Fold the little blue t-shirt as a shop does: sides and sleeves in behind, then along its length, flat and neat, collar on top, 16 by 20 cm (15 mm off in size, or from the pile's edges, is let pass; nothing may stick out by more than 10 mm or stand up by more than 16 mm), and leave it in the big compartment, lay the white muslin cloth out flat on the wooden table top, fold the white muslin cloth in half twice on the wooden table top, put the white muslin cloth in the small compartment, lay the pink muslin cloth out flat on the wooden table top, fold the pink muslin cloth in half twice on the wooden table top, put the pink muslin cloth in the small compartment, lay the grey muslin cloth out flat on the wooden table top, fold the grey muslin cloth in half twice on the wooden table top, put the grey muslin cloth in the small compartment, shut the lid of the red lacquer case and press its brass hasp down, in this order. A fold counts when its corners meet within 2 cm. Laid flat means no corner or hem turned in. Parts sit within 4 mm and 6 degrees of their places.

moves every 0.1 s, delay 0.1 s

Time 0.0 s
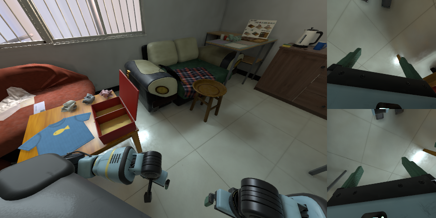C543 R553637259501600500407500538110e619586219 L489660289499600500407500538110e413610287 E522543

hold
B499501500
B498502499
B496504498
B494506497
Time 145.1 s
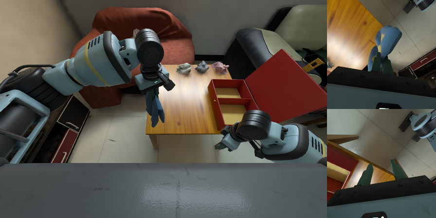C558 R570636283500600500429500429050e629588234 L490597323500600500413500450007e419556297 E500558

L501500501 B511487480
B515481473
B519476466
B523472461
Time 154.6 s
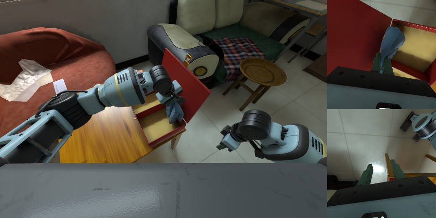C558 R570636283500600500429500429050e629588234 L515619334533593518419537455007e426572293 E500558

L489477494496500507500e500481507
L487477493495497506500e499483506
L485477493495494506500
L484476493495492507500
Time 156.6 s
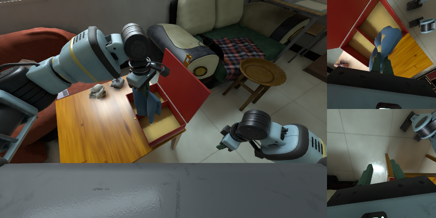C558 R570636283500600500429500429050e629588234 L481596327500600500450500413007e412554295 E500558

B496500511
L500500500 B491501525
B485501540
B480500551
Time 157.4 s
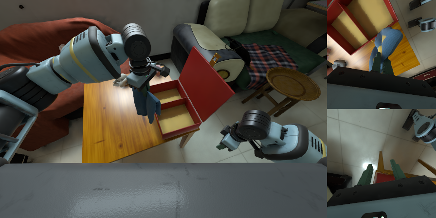C558 R570636283500600500429500429050e628588236 L481596327500600500450500413007e409554291 E500558

B474500568
B476500564
B480500555
B484500543
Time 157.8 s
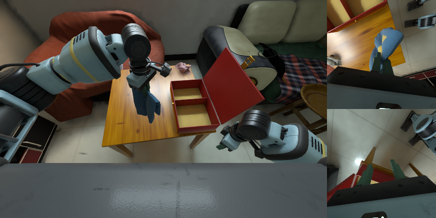C558 R570636283500600500429500429050e628588236 L481596327500600500450500413007e410554293 E500558

B489500531
B494500516
hold
hold
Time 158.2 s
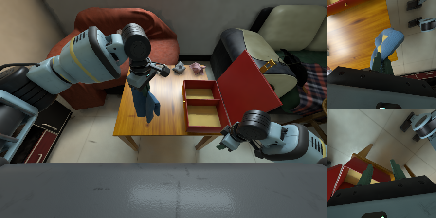C558 R570636283500600500429500429050e629588234 L481596327500600500450500413007e412554296 E500558

hold
hold
hold
hold
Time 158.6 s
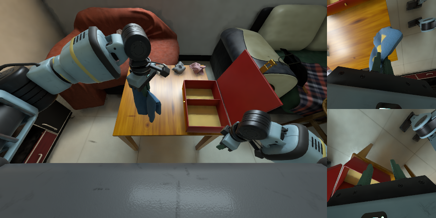C558 R570636283500600500429500429050e629588234 L481596327500600500450500413007e412554295 E500558

hold
hold
hold
hold
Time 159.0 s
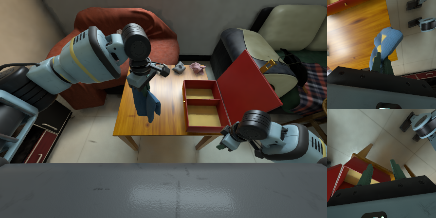C558 R570636283500600500429500429050e629588234 L481596327500600500450500413007e412554295 E500558

hold
hold
hold
hold
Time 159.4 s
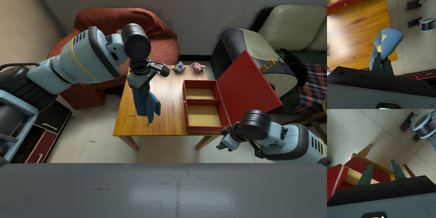C558 R570636283500600500429500429050e629588234 L481596327500600500450500413007e412554295 E500558

hold
hold
hold
hold
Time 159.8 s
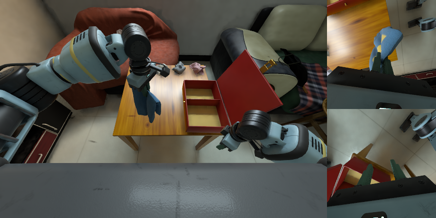C558 R570636283500600500429500429050e629588234 L481596327500600500450500413007e412554295 E500558

hold
hold
hold
hold
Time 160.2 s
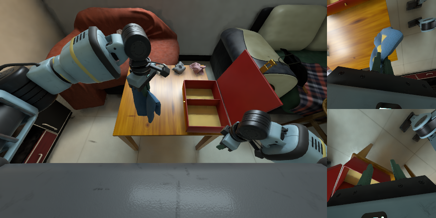C558 R570636283500600500429500429050e629588234 L481596327500600500450500413007e412554295 E500558

hold
hold
hold
hold
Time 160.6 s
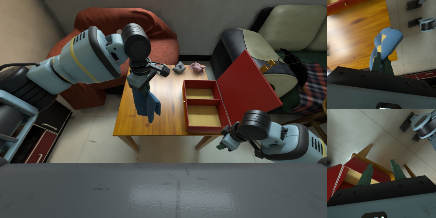C558 R570636283500600500429500429050e629588234 L481596327500600500450500413007e412554295 E500558

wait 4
L499501503500498500500
L497502507500497500500
L496503512501495500500
L495504516501492500500
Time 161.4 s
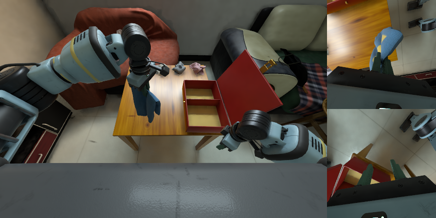C558 R570636283500600500429500429050e629588234 L480596329500600500453500412007e412554295 E500558

L495506517501491500500
L494507517502491500500
L494508517502491500500
L495508517501491499500
